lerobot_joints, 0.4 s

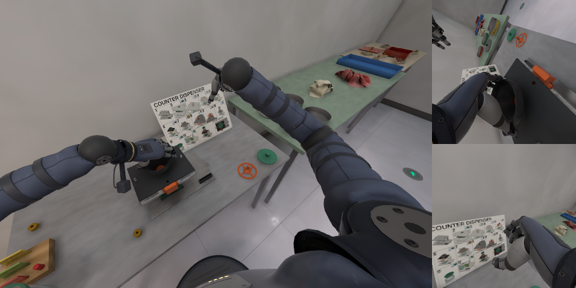R joints 63 39 -43 114 25 -95 82, 626 -205 380, 46 21 -87, 79 -54 29, 43, tips 15 7 124, 15 87 125, 6 44 74, -10 40 66, -22 39 59. L joints 73 42 -81 113 65 -52 -14, 520 57 202, 36 6 -93, -18 98 -1, 96, tips 11 18 120, 23 -114 121, 6 -110 124, -11 -108 121, -28 -101 103. Torso joints 691. Base. Head -21 47. Camera 125 -29 662, 64 -24 -73, -35 -94 0
{"right_j1.pos": 62.8, "right_j2.pos": 39.3, "right_j3.pos": -43.1, "right_j4.pos": 113.6, "right_j5.pos": 24.9, "right_j6.pos": -94.7, "right_j7.pos": 81.8, "right_grip.pos": 45, "right_thumb_x.pos": 15.1, "right_thumb_y.pos": 7.2, "right_thumb_z.pos": 124.0, "right_index_x.pos": 14.6, "right_index_y.pos": 86.7, "right_index_z.pos": 125.4, "right_middle_x.pos": 6.2, "right_middle_y.pos": 43.7, "right_middle_z.pos": 74.1, "right_ring_x.pos": -10.1, "right_ring_y.pos": 40.3, "right_ring_z.pos": 65.7, "right_little_x.pos": -21.7, "right_little_y.pos": 39.4, "right_little_z.pos": 59.3, "left_j1.pos": 72.9, "left_j2.pos": 42.5, "left_j3.pos": -80.8, "left_j4.pos": 112.9, "left_j5.pos": 64.7, "left_j6.pos": -51.9, "left_j7.pos": -13.7, "left_grip.pos": 100, "left_thumb_x.pos": 10.6, "left_thumb_y.pos": 18.5, "left_thumb_z.pos": 120.1, "left_index_x.pos": 23.2, "left_index_y.pos": -114.0, "left_index_z.pos": 120.7, "left_middle_x.pos": 6.2, "left_middle_y.pos": -109.9, "left_middle_z.pos": 123.9, "left_ring_x.pos": -11.4, "left_ring_y.pos": -108.0, "left_ring_z.pos": 121.2, "left_little_x.pos": -28.2, "left_little_y.pos": -101.1, "left_little_z.pos": 103.4, "t1.pos": 691.0, "forward.pos": 0.0, "left.pos": 0.0, "turn_left.pos": 0.0, "pan.pos": -20.8, "tilt.pos": 46.8}

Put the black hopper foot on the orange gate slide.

{"right_j1.pos": 62.7, "right_j2.pos": 39.3, "right_j3.pos": -43.0, "right_j4.pos": 113.6, "right_j5.pos": 24.9, "right_j6.pos": -94.6, "right_j7.pos": 81.8, "right_grip.pos": 45, "right_thumb_x.pos": 14.6, "right_thumb_y.pos": 7.1, "right_thumb_z.pos": 124.1, "right_index_x.pos": 14.5, "right_index_y.pos": 86.9, "right_index_z.pos": 125.3, "right_middle_x.pos": 6.2, "right_middle_y.pos": 43.6, "right_middle_z.pos": 73.4, "right_ring_x.pos": -10.1, "right_ring_y.pos": 40.3, "right_ring_z.pos": 65.9, "right_little_x.pos": -21.4, "right_little_y.pos": 39.4, "right_little_z.pos": 59.3, "left_j1.pos": 74.1, "left_j2.pos": 42.6, "left_j3.pos": -80.1, "left_j4.pos": 113.9, "left_j5.pos": 65.3, "left_j6.pos": -53.6, "left_j7.pos": -12.7, "left_grip.pos": 100, "left_thumb_x.pos": 14.7, "left_thumb_y.pos": 29.0, "left_thumb_z.pos": 113.0, "left_index_x.pos": 21.1, "left_index_y.pos": -126.8, "left_index_z.pos": 110.5, "left_middle_x.pos": 4.1, "left_middle_y.pos": -120.0, "left_middle_z.pos": 117.0, "left_ring_x.pos": -12.5, "left_ring_y.pos": -119.3, "left_ring_z.pos": 113.6, "left_little_x.pos": -27.9, "left_little_y.pos": -113.5, "left_little_z.pos": 95.5, "t1.pos": 691.0, "forward.pos": 0.0, "left.pos": 0.0, "turn_left.pos": 0.0, "pan.pos": -20.8, "tilt.pos": 46.8}
